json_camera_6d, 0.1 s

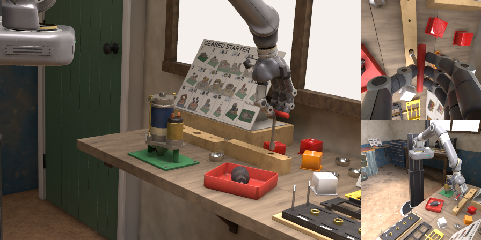R 290 -32 1852, 17 91 39, 78 -37 51, 9, tips 0 -17 175, 30 15 178, 0 15 178, -30 15 178. Base. Camera 1382, 5 -97 -23
{"arm": {"position": [0.290, -0.032, 1.852], "rotation": [-0.601, -0.213, 0.770, 0.780, -0.367, 0.507], "gripper": 0.009, "thumb": [0.000, -0.017, 0.175], "index": [0.030, 0.015, 0.178], "middle": [0.000, 0.015, 0.178], "ring": [-0.030, 0.015, 0.178]}, "base": [0.000, 0.000, 0.000]}

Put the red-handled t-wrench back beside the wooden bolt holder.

{"arm": {"position": [0.289, -0.030, 1.854], "rotation": [-0.601, -0.213, 0.770, 0.780, -0.367, 0.507], "gripper": 0.000, "thumb": [0.000, 0.008, 0.163], "index": [0.030, 0.000, 0.172], "middle": [0.000, 0.001, 0.172], "ring": [-0.030, 0.000, 0.172]}, "base": [0.000, 0.000, 0.000]}
